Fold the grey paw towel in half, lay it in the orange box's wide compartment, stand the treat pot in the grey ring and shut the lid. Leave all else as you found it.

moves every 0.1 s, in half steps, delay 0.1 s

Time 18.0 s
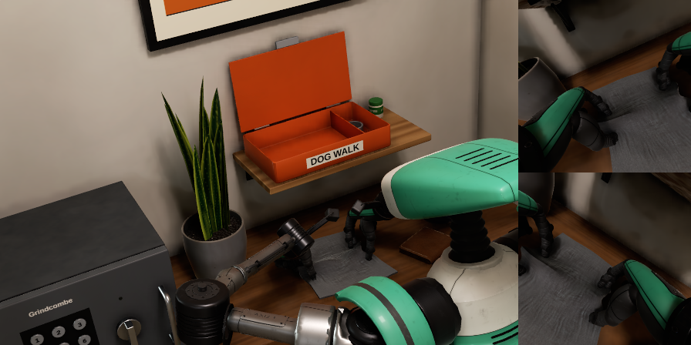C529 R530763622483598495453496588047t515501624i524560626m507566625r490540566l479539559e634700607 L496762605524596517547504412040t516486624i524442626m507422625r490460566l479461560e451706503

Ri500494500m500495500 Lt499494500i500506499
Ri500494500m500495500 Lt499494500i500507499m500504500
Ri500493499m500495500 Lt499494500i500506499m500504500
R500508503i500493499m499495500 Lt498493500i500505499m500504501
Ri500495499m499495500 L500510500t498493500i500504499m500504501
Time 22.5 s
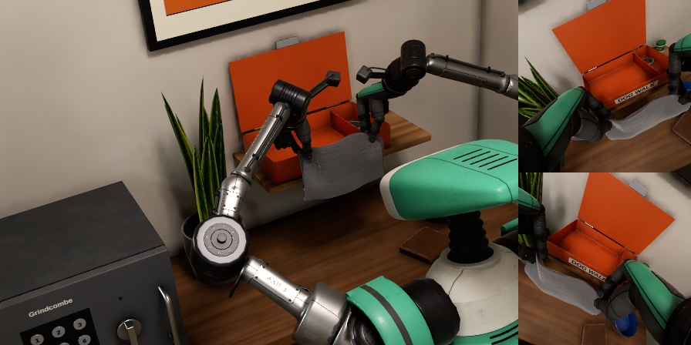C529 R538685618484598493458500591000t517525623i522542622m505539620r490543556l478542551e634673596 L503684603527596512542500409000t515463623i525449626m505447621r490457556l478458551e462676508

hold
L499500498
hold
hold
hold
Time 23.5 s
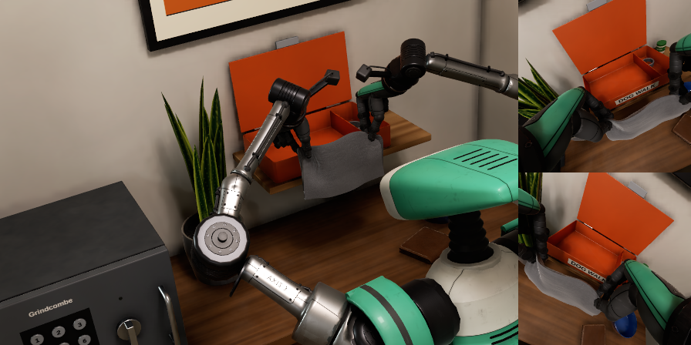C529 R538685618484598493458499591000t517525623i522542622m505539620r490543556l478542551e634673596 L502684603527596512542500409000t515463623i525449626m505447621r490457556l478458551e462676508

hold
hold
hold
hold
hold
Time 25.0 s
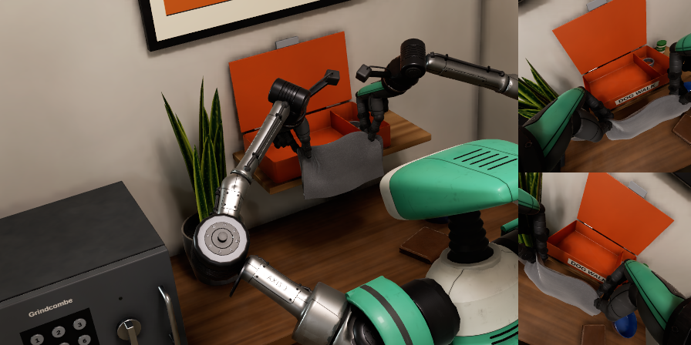C529 R538685618484598493458499591000t517525623i522542622m505539620r490543556l478542551e634673596 L502684603527596512542500409000t515463623i525449626m505447621r490457556l478458551e462676508

R477508554 L477508554501500502500
R467512573503500500500 L468512572
R462514584e462506513 L463516581503498500500e524506544
R464516583503498500500e461506511 L461516580e526506543
R468512572504498502500e461506511 L465512572506500501500e526510543
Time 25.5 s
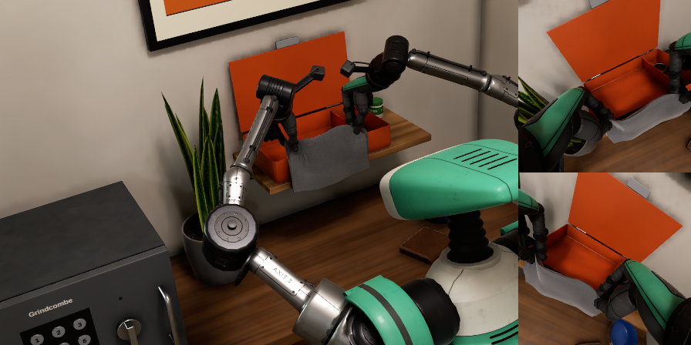C529 R531688635484599494457499590000t517525623i522542622m505539620r490543556l478542551e627674599 L495687619526596513543500410000t515463623i525449626m505447621r490457556l478458551e466677517

R471512563505500504500e464510509 L470514564507500503500e521510539
R474516556505500504500e471512508 L471516555507498503500
R477518554508500504500e477508506 L473516552508498504500
R480520547511500505500e486514508 L478520545511500505500
R482520540512502506500e491516509 L481522538512500506500
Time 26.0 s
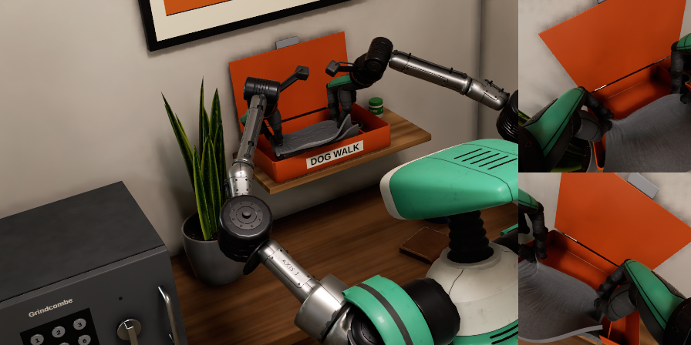C529 R523692651482598498457494590000t517526623i522542622m505539620r490543556l478542551e618677601 L487691635524595517543506410000t515463623i525449626m505447621r490457556l478458551e472680526

R486522532515500507500e503516508 L483522532515500507500
R489524525516500508500 L485522528516500508500
R492524520515500507500 L488522521515500507500
R493522517515500507500 L492522516514500505500
R497518512511500505500 L493518510511500505500
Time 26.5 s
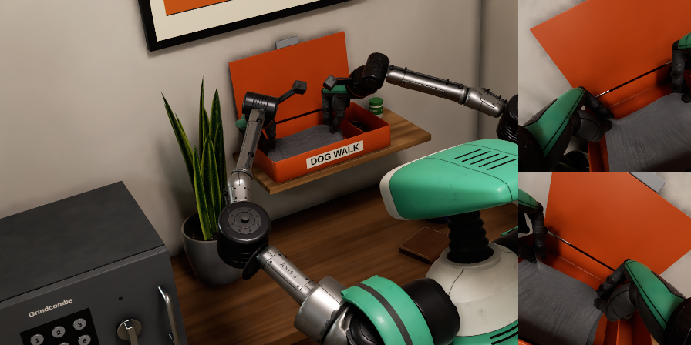C529 R520698659476597510458480588000t517526623i522542622m505539621r490543556l478542551e618681603 L483696643519594529542519411000t515462623i525449626m505447621r490457556l478458551e471684528

R499512508507500503500 L495512506508500504500
hold
R501502502501500502500
hold
hold
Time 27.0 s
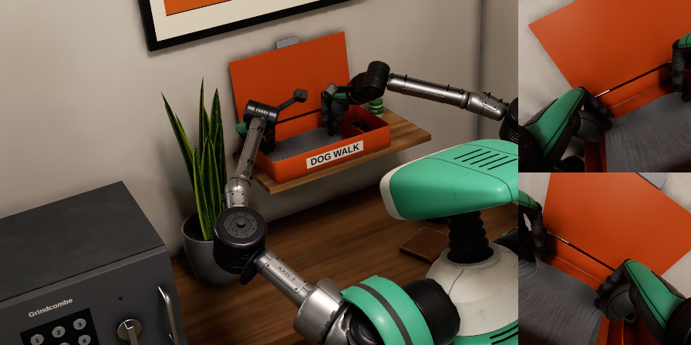C529 R519700661474595514458476587000t517526623i522542623m505539621r490543556l478542551e620682604 L482699644516593533542524412000t515462623i525449626m505447621r490457556l478458551e469686527

Rt502534487i495488493 Lt505465482i491522489
Rt501523493i500501499m500504500r500499502l500499501 Lt503475489i495512495m500503499r500501502l500501501
Rt498498501i504525505m502531506r500496504l501497503 Lt501497498i498495499m501491502r500500504l501502505
Rt497478502i504545504m501547505r500498508l501498507 Lt500514501i499483500m501483504r500502508l500501506
Rt497472502i501543501m500540502r500499507 Lt500517502i500481499m501483504r500501504l501501507
R499498498t499479500i499523498m500524499l500500504 Lt500518502i499483499r500501503
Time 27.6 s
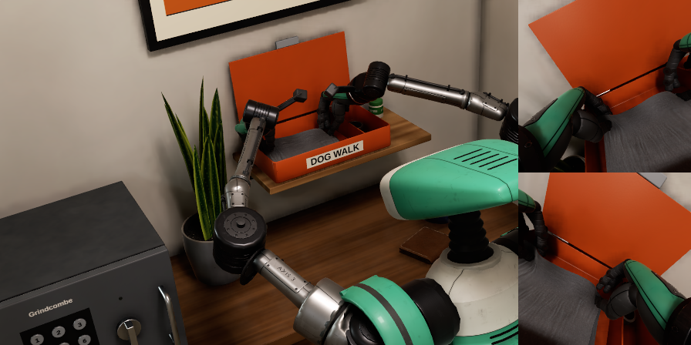C529 R519700661474596514458476587028t516523624i526565627m507567626r490540561l479539555e620682604 L482699644516593533542524412008t515463623i524442626m506438623r490458560l478460555e469686527

Rt500493499i498508498m500509499r500500502l500500502 Lt500507500i499493499m500496500r500500502l501501503
Lt500501500i500499500m500500499
Rr500500501 Lm500501500r500500502
Lt500499500
Li500501500r500501501
R500496497 L502496499r500501501
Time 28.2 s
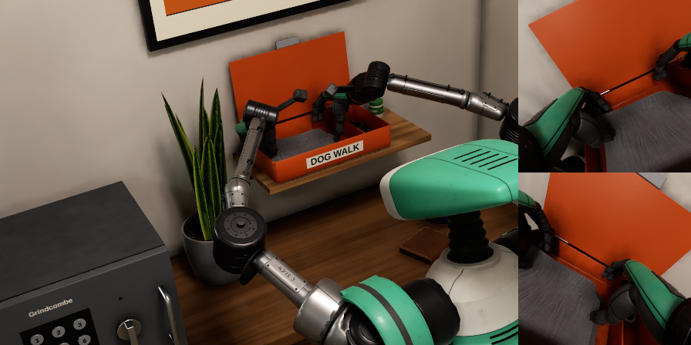C529 R519700661474595514458476587072t515503624i524590625m506591625r490540566l479539559e620682604 L482699644516593533542524412035t515478625i524428625m506428625r490459565l479461560e469686527

R502490496 L502488496
R504476492 L504474492
R506462488 L505462486
R509452486500502500500 L509452481501500502500
R513450488500506500500 L512444479502498503500
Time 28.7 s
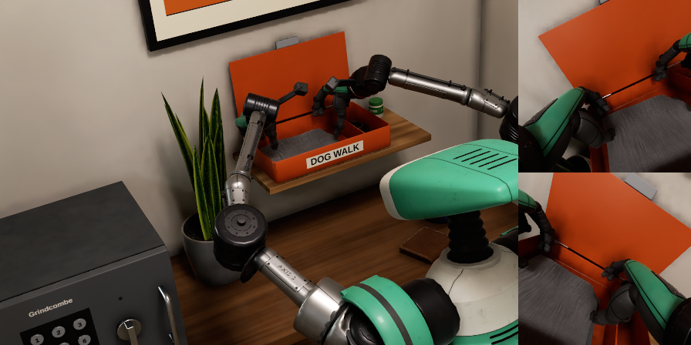C529 R520695659474595514458476587072t515503624i524590625m506591625r490540566l479539559e620681603 L483693642516593533542524412034t515478624i524429625m506429626r490460566l479461560e469685526

R523458494500512500500e503476488 L520438473505496511500e507462483
R531470505498520501500 L530436466507494520500
R542482517498528504500 L538434457510492527500
R549490524498534504500 L546434454511490532500
R552496527497538502500 L547438456511490532500
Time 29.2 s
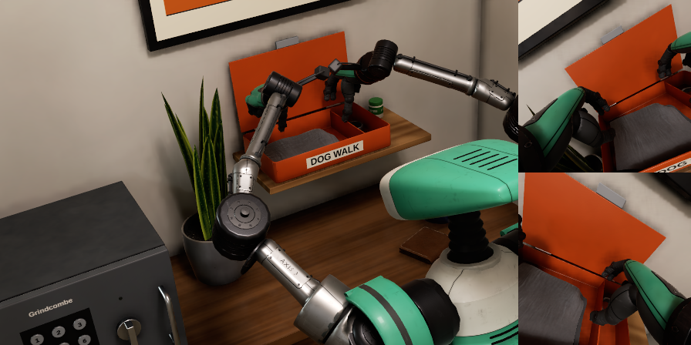C529 R528687660475595517474476593072t515503624i524590625m506591625r490540566l479539559e621676601 L489677634500592539541536416034t515478624i524429625m506429626r490460566l479461560e471675521

R550496528497538502500 L542444460509492530500
R548496529497538502500e500488493 L531456468509494523500
R548494529498538501500e501488492 L521470478506496515500
R549494526498538501500e495488494 L510486490
R550496528497538502500 L503496498500500503500
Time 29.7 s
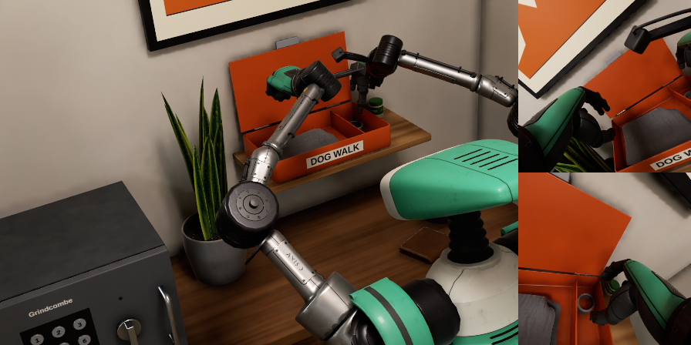C529 R541685668480595523507478597072t515503624i524590625m506591625r490540566l479539559e623674599 L497665626479587545537550422034t515478624i524429625m506429626r490460566l479461560e475667517

R551498530497538502500
R548496529497538502500
R542498531498536501500
R535504534498534501500m500499500
R519516540498528501500
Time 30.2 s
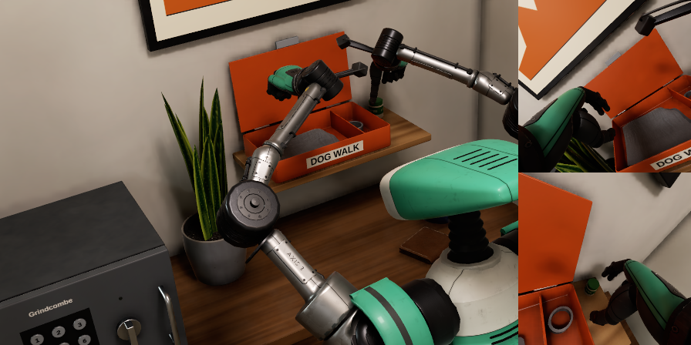C529 R553685676486595526539481590072t515503624i524590625m506591625r490540566l479539559e620673599 L497665626478587545537550422034t515478624i524429625m506429626r490460566l479461560e475666517

R504528546498522501500
R494534549500516500500
R490534547500512500500
R491524536501508502500
R494516522501506502500
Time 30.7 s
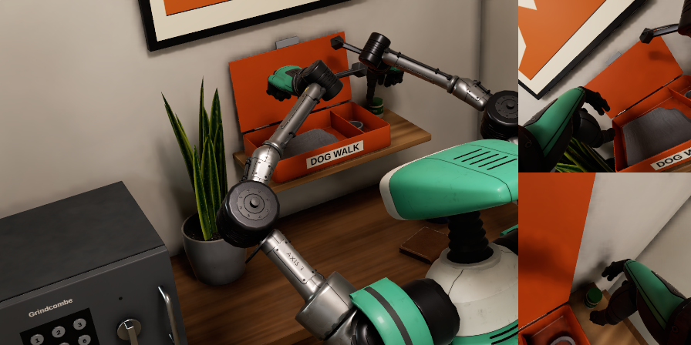C529 R553693688490596527554483582072t515503624i524590625m506590625r490540566l479539559e608677601 L497666626478587545537550422034t515478624i524429625m506429626r490460566l479461560e475667517

R497506510
hold
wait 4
R500498500
hold
R500498500
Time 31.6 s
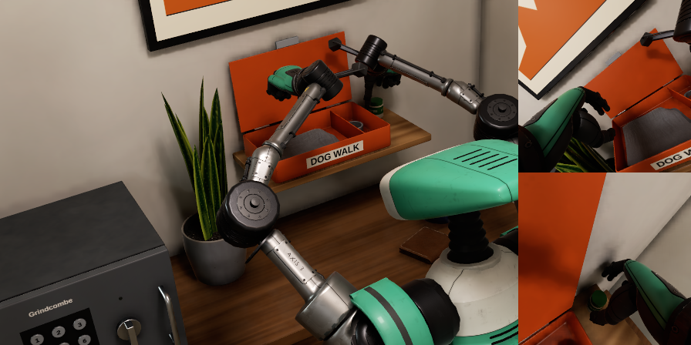C529 R553694690490596528556483581072t515503624i524590625m506590625r490540566l479539559e604678601 L497666626479587545537550422034t515478624i524429625m506429626r490460566l479461560e475667517

hold
hold
R502506496t500505500i500495500m500494500
R503516493500502500500t500511500i500489500m500489500e516498501
R503528493t500512500i500488500m500488500e520500503
R501532494t500511500i500488500m500488500
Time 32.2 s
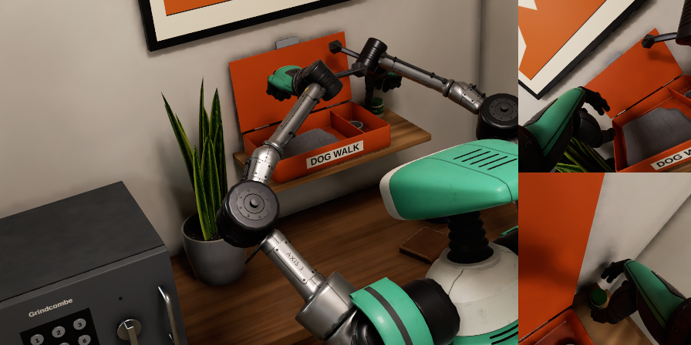C529 R553696689490596528556483581057t515510624i524582625m506582626r490540566l479539559e606678601 L497665626479587545537550422034t515478624i524429625m506429626r490460566l479461560e475666517

R502528499t500510500i500488500m500488500
R500516500t500509500i500493500m500495500
R500506500t500508500i500494500m500494500
Rt500503499i499497499m500497499
Rt502516495i498489497m500490496r500500498l500500498
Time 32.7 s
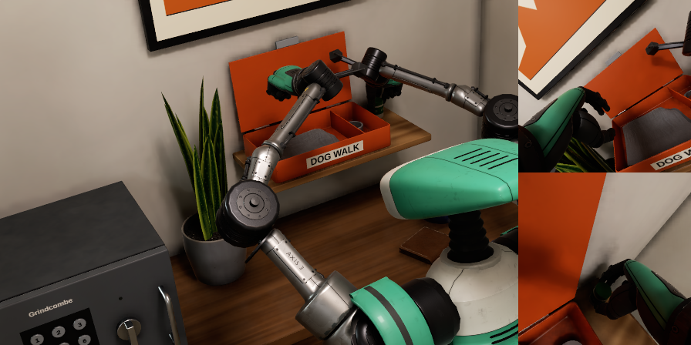C529 R553701689490596528556483581032t515523625i524570626m506570626r490540566l479539559e608680602 L497666626479587545537550422034t515478624i524429625m506429626r490460566l479461560e475666517

Rt503531489i498483495m499484494r500500497
Rt504537485i498481494m499483493l501500497
Rt503531490i498483496m499485495r500500497
Rt502526492i498485496m500487496r500500497l501501498
Rt502524493i498486496m500488496r500500497l500500498
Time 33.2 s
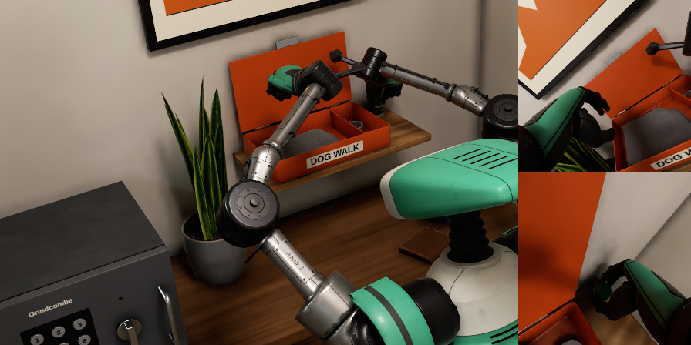C529 R553701689490596528556483581028t515524624i524568625m506567625r490540562l479539556e608680602 L497666626479587545537550422034t515478624i524429625m506429626r490460566l479461560e475666517

Rt501520495i498489497m500491497r500500497l500500498
Rt501516496i498491498m500493498l500500498
R500498500t501512497i498493498m500495498r500501497l500501498
R500490497t500510498i499494499m500496499l500501498
R502478496500498500500t500511498
R504462492500492500500t501515497i499492498m500494498r499501499l500501499
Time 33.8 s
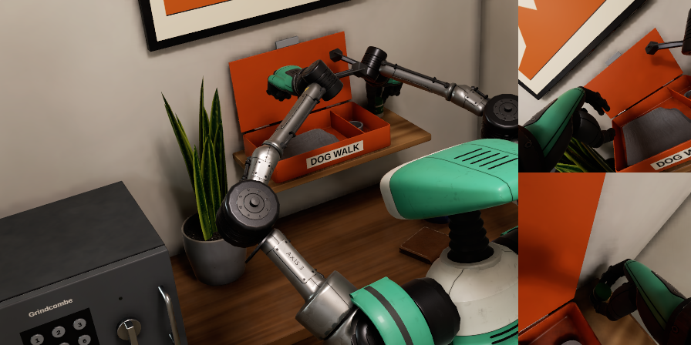C529 R553700689490596527556483581030t515522624i524568626m506567625r490541557l479541552e608679602 L497666626479587545537550422034t515478624i524429625m506429626r490460566l479461560e475666517

R506450488500484500500t501516496l500501499
R508442484500474500500r499501499
R508442484502466499500t502515497r500501499
R502452482500462500500
R490464475500462500500e537490493
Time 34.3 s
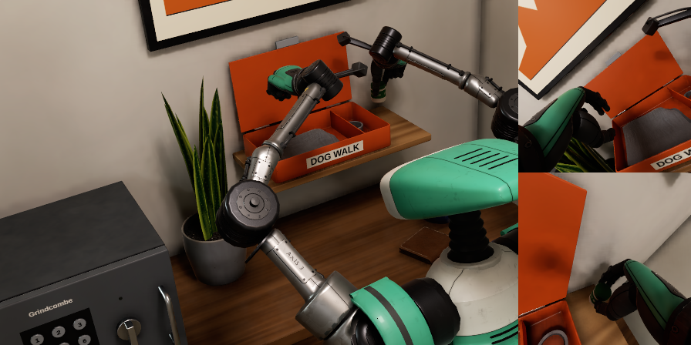C529 R555687686485596525538482591029t515523624i524567625m506567625r490542556l478542551e614676601 L497666626479587545537550422034t515478624i524429625m506429626r490460566l479461560e475666517

R475480472500462500500t501516496r500501500e530492493
R464490467500462500500
R458498466500460500500
R457500464501460502500
R458500466500462500500
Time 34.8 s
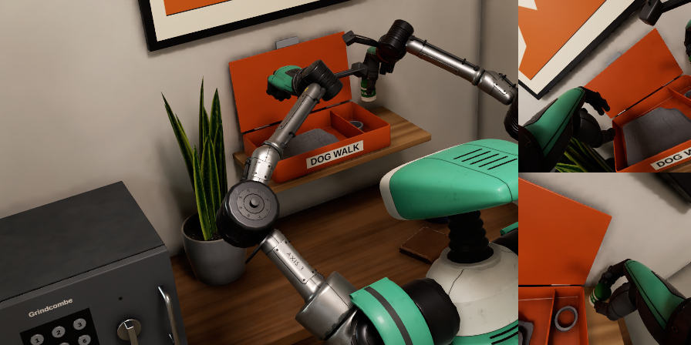C529 R546683678477596518504482598029t515523624i524567625m506567625r490543556l478542551e621675600 L497666626479587545537550422034t515478624i524429625m506429626r490460566l479461560e475666517

R458500466500462500500i499491498m500493498
R463508470500464500500i499492498m500494498
R471522477498468501500
R483534487498476501500t502515497
R494542495500480500500
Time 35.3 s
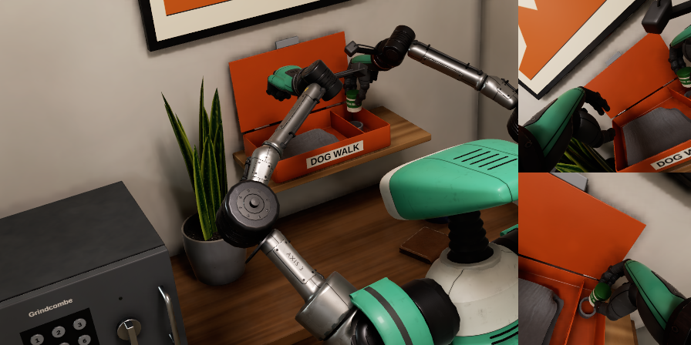C529 R537686670472596510474482595029t515523624i524567625m506567625r490543556l478542551e624679602 L497666626479587545537550422034t515478624i524429625m506429626r490460566l479461560e475666517

R500538500500486500500
R500526500e513506501
R499510498t501514497e506498498
R500502497500498500500
hold
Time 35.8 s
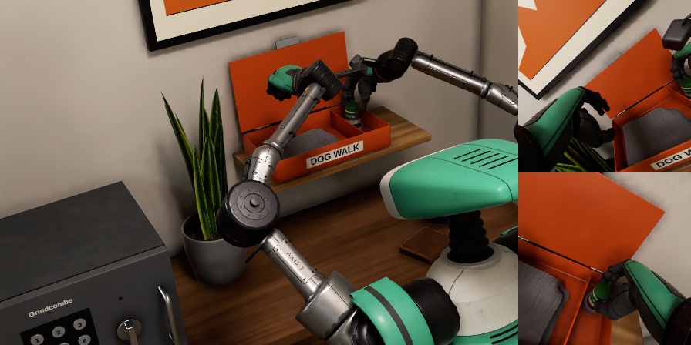C529 R536693669472596508466482593029t515523624i524567625m506567625r490543556l478542551e628682603 L497666626479587545537550422034t515478624i524429625m506429626r490460566l479461560e475666517

hold
hold
R500502500
R500506500
R500510500
R500510500
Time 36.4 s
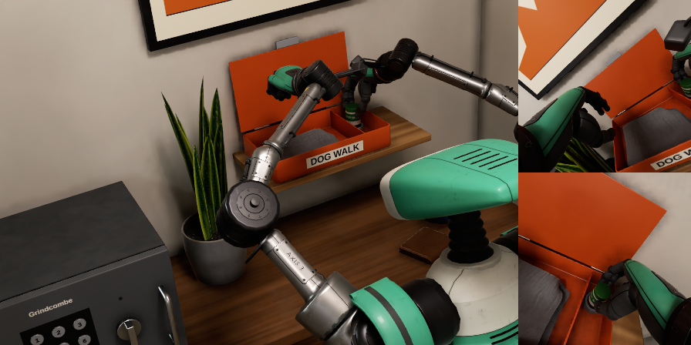C529 R536694669472596507466483592029t515523624i524567625m506567625r490543556l478542551e628683603 L497666626479587545537550422034t515478624i524429625m506429626r490460566l479461560e475666517

R500510500
R500510500
R501512502
R503512500
R502510499
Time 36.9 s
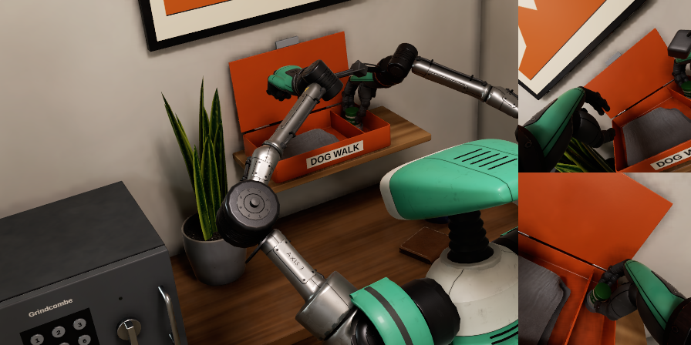C529 R536697670472596508466482592029t515523624i524567625m506567625r490543556l478542551e629684603 L497666626479587545537550422034t515478624i524429625m506429626r490460566l479461560e475666517

R499510498
R499510498
R500508500
R500504500
hold
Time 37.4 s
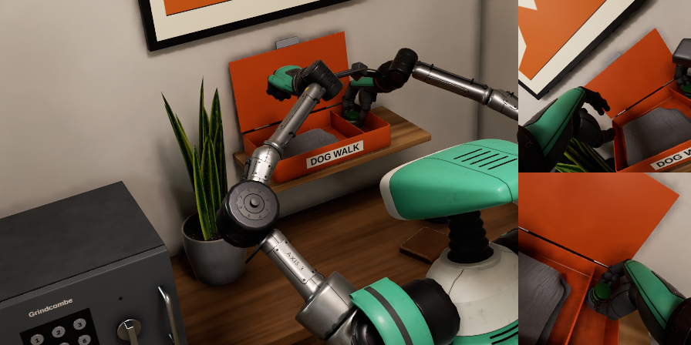C529 R536700670472596508466482592029t515523624i524567625m506567625r490543556l478542551e630685604 L497666626479587545537550422034t515478624i524429625m506429626r490460566l479461560e475666517

Rt501515496
R500500500t502518495i498490497m500492497
hold
hold
Rt501518496m500493498
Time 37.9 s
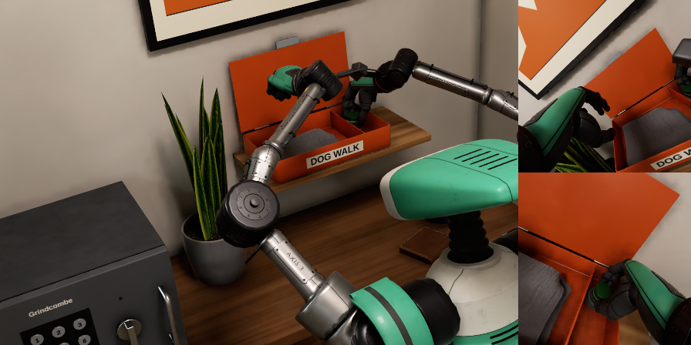C529 R536700670472596507466483592029t515523624i524567625m506567625r490543556l478542551e629685604 L497666626479587545537550422034t515478624i524429625m506429626r490460566l479461560e475666517

hold
hold
Rt501511498i499494499m500495499
Rt500502500i500499500m500499500
Rt500499500i500501500m500501500
Rt500499500i500501500m500501500
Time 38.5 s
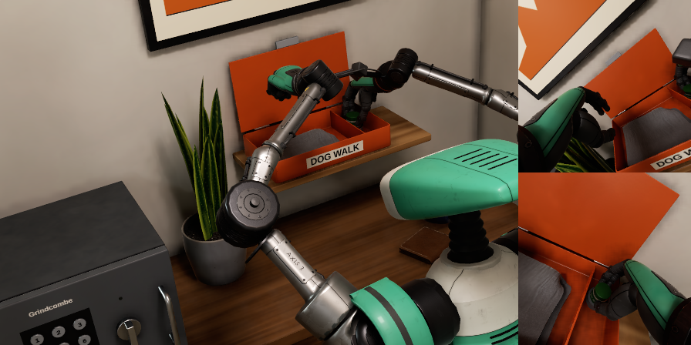C529 R536700670472596508466483592031t515522624i524568626m506568626r490543556l478542551e629685604 L497666626479587545537550422034t515478624i524429625m506429626r490460566l479461560e475666517

Rt500498500i500502500m500502500
Rt500498500i500502500m500503500
Rt500494500i500507500m500508500r500499502l500499501
Rt500496500r500497504l500499503
Rt500498500m500504500r500497505l500499503
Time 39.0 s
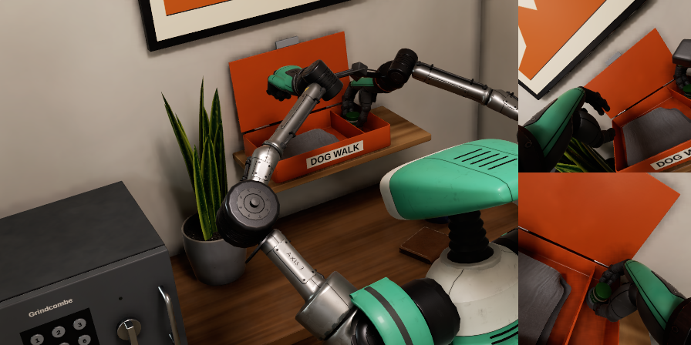C529 R536700670472596507466483592042t515518624i524574626m506574626r490542557l478541552e629685604 L497666626479587545537550422034t515478624i524429625m506429626r490460566l479461560e475666517

Ri499501500r500499506l501499505
Rr500500504l500500503
R500498500r500501503l500500503
R500492500r500500502
R499480498r500500502l500500502
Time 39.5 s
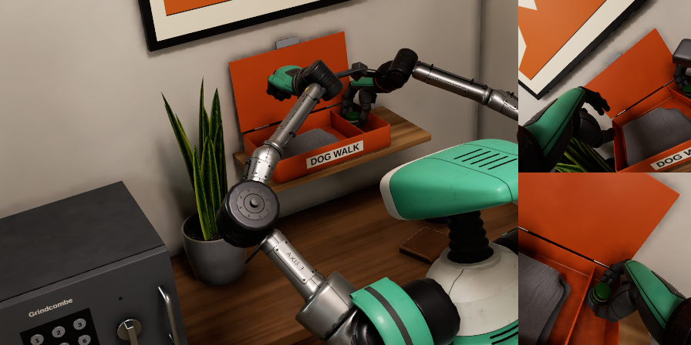C529 R536700670472596507466483592045t515517624i523577626m506577626r490541564l478540557e629685604 L497666626479587545537550422034t515478624i524429625m506429626r490460566l479461560e475666517

R500462497
R505444496l501500501
R516432496500500497500l501499501
R536430491503500493500
R554432486503498490500 L504496505503500500500
